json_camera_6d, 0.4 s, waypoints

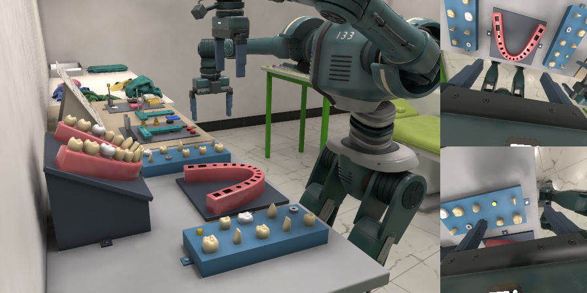R -27 -105 1277, 2 94 33, 92 -15 37, 110. L 24 -188 946, 2 94 33, -38 -30 87, 110. Base. Camera 469, -2 -94 -33
{"right": {"position": [-0.027, -0.105, 1.277], "rotation": [-0.399, -0.294, 0.868, 0.917, -0.149, 0.371], "gripper": 0.110}, "left": {"position": [0.024, -0.188, 0.946], "rotation": [-0.924, 0.142, -0.355, -0.382, -0.299, 0.874], "gripper": 0.110}, "base": [0.000, 0.000, 0.000]}

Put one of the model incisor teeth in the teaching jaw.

{"right": {"position": [-0.027, -0.105, 1.277], "rotation": [-0.392, -0.296, 0.871, 0.920, -0.147, 0.365], "gripper": 0.110}, "left": {"position": [0.025, -0.185, 0.943], "rotation": [-0.905, 0.156, -0.397, -0.426, -0.292, 0.856], "gripper": 0.110}, "base": [0.000, 0.000, 0.000]}
